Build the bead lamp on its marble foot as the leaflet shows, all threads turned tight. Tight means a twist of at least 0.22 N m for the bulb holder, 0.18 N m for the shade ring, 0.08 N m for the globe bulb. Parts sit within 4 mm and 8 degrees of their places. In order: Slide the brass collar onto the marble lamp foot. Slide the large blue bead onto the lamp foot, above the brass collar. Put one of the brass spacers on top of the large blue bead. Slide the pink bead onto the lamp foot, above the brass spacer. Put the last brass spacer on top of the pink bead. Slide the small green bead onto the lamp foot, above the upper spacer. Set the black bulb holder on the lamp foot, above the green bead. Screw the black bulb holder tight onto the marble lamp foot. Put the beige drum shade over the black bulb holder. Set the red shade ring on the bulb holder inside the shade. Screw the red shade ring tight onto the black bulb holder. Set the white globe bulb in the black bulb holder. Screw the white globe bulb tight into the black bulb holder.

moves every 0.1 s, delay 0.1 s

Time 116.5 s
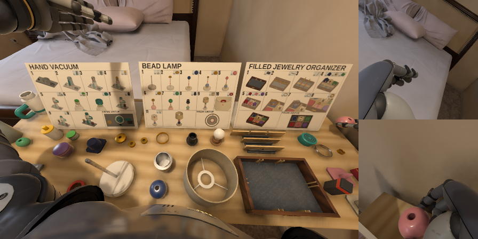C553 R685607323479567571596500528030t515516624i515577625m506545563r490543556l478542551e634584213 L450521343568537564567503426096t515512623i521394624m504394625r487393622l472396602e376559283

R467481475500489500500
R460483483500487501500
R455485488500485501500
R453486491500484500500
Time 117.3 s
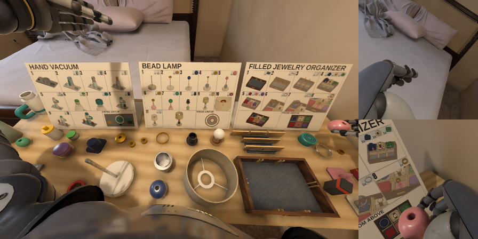C553 R649594309454567558578500562030t515516624i515577625m506545563r490543556l478542551e625592196 L450521343567537564568503426096t515512623i521394624m504394625r487393622l472396602e376559283

R453484491500485501500
R453484491500486501500
R453484492500486500500
R455484492501486500500
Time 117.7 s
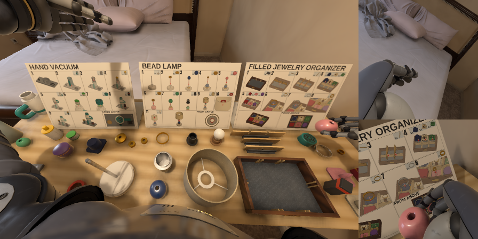C553 R628587305443567547564500577030t515516624i515577625m506545563r490543556l478542551e624592193 L450521343567537564568503426096t515512623i521394624m504394625r487393622l472396602e376559283

R458485492501487501500
R468489494500490501500e503496500
R480492496500493501500
R491496498
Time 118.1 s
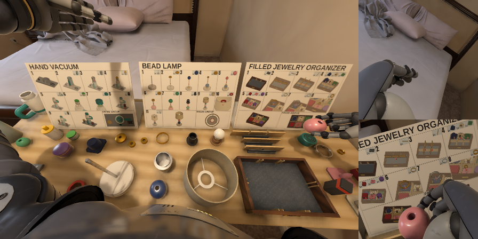C553 R612582301436567537550500586030t515516624i515577625m506545563r490543556l478542551e624592193 L450521343567537564568503426096t515512623i521394624m504394625r487393622l472396602e376558283

hold
R500500500
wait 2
B494500505
B482500514
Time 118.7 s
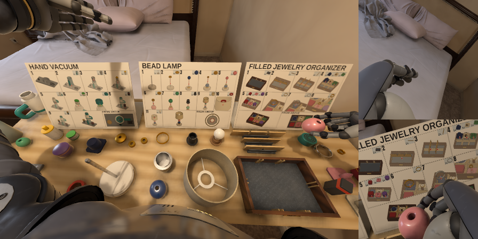C553 R610581301435567536549500587030t515516624i515577625m506545563r490543556l478542551e625591193 L450521343567537564568503426096t515512623i521394624m504394625r487393622l472396602e376559283

B469499523
R498497496 B458499531
L497498495 B449498538
B443498543
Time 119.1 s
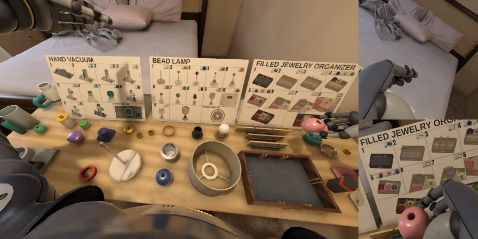C553 R610581301435567536549501587030t515516624i515577625m506545563r490543556l478542551e625591193 L450521343567538564568503426096t515512623i521394624m504394625r487393622l472396602e376558283

B438497546
B436497547
R500499499 B438497546
B442498542
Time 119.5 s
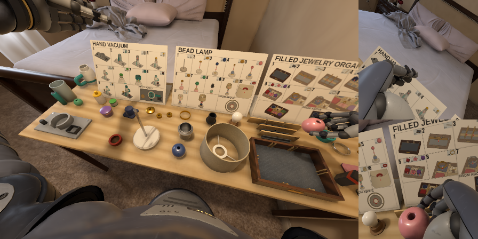C553 R610581301435567536549500587030t515516624i515577625m506545563r490543556l478542551e625591193 L449521343568537564568503426096t515512623i521394624m504394625r487393622l472396602e376559283

B448498538
B457499532
B468499524
B481499515
